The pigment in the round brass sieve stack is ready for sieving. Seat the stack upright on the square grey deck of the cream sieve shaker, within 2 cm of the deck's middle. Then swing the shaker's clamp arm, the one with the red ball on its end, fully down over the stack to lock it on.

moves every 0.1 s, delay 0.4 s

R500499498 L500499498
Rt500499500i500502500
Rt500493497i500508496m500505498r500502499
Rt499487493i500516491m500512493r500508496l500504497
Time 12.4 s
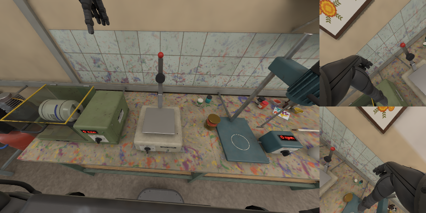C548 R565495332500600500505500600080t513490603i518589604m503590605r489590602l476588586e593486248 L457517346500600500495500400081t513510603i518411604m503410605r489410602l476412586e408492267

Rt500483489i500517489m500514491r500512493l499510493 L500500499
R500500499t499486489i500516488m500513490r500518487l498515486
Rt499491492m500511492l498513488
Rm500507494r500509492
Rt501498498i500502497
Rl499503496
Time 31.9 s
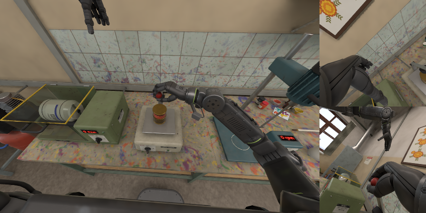C548 R498577326424563519444423530010t513531603i518551604m504556605r489552602l477553592e601598273 L457517346500600500495500400081t513510603i518411604m503410605r489410602l476412586e408492267

R502542492506499505500t500498500r500499500
R502535495504499504500m500499500
R501528497503500503500i499500500
R501522499502500502500m500499500r500499500
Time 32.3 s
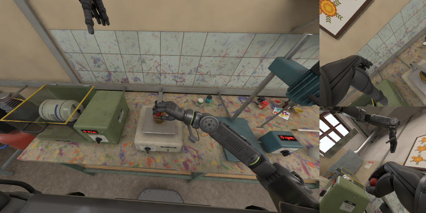C548 R498593319420555523449417521016t513526604i518553605m504557605r490553602l477552592e600608259 L457517346500600500495500400081t513510603i518411604m503410605r489410602l476412586e408492267

R501514499502500502500t500502500
R502507498t500505499r500499500
Rt500503499i501501500m500499500r500503500l500505500
Rr500503499
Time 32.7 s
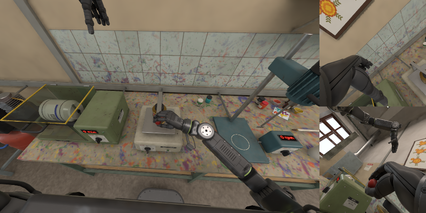C548 R498603318418551525452414517022t513520605i517554605m504556605r489552602l477552592e593615251 L457517347500600500495500400081t513510603i518411604m503410605r489410602l476412586e408492267

Rr501503499
R500500499t499501500m500498500
Rt499501500m500497500r501500500
Rt499494500i500506500m500504500r500506500l500507500
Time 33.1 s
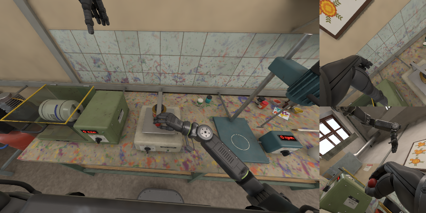C548 R498605318417550525453413516020t513523604i518556605m504557605r489555602l477555592e592617249 L457517346500600500495500400081t513510603i518411604m503410605r489410602l476412586e408492267

R500498499t500487500i499513500m500511500r500511500l500512500
Rt500483500i499516500m499516499r500512500l500514500
R500496499t500489500i500510500m500511499r500509500
R504495498t500499500i500499500m500500499r499500500l500500499
R512492495t500498500i500501500m500501500r500503500l500503500
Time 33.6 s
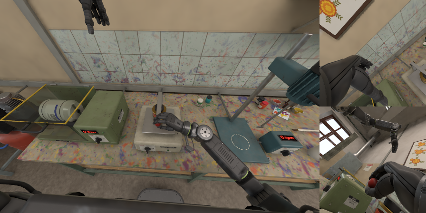C548 R498605318417550525453413516025t512521604i518559605m504558606r490559602l477560592e591616249 L457517346500600500495500400081t513510603i518411604m503410605r489410602l476412586e408492267

R521487493t500496500i500504500m500504500r500505500
R528481490t500492500i500508500m500508501r500509500l500506499
R532471489t500497500i500503500m500503500r500504500
R534462488t500493500i500506500m500506500r500507500l500507498e534476495
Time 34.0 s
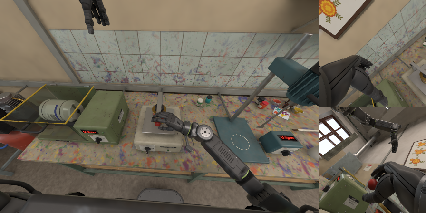C548 R498604318417550525453413516047t512510604i518569605m503569605r489568602l477569592e593616249 L457517346500600500495500400081t513510603i518411604m503410605r489410602l476412586e408492267

R532455489t500495500m500504500r500504500l500504499e535472498
R530454489t500493500i500507500m500507500r500506500l500504499
R525459490i500503500m500504500l500503499
R519468492t500497500i500503500m500504500r500504500l500504498
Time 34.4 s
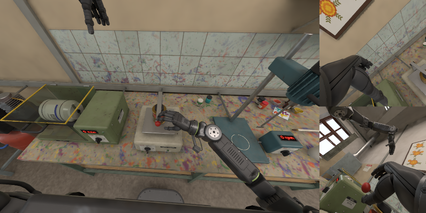C548 R507598315417550525453413516058t512504605i518575606m503575605r490575602l477575591e601611246 L457517346500600500495500400081t513510603i518411604m503410605r489410602l476412586e408492267

R512478494m500502500
hold
hold
hold
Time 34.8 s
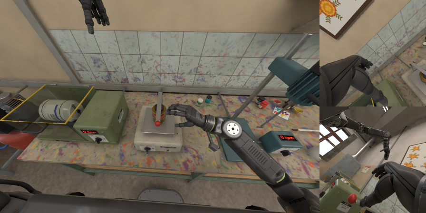C548 R516584313417550525452414516072t512497605i518582606m503582605r489582602l477581589e610603245 L457517346500600500495500400081t513510603i518411604m503410605r489410602l476412586e408492267

R500499499
hold
hold
hold
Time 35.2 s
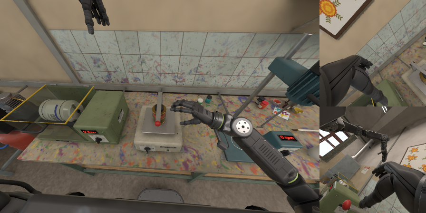C548 R519580312417550525453413516075t512496605i518583606m503583605r489584602l477582589e611601245 L457517347500600500495500400081t513510603i518411604m503410605r489410602l476412586e408492267

hold
R499500499
hold
hold
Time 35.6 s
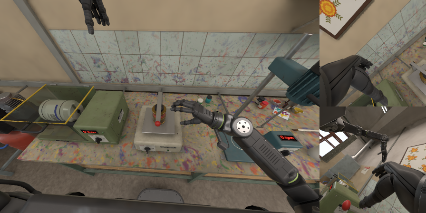C548 R519580312417550525453413516075t512496605i518583606m503583605r489584602l477582589e611601245 L457517346500600500495500400081t513510603i518411604m503410605r489410602l476412586e408492267

hold
hold
hold
hold
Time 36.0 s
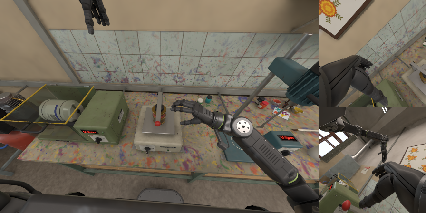C548 R519580312417550525453413516075t512496605i518583606m503583605r489584602l477582589e611601245 L457517346500600500495500400081t513510603i518411604m503410605r489410602l476412586e408492267

done
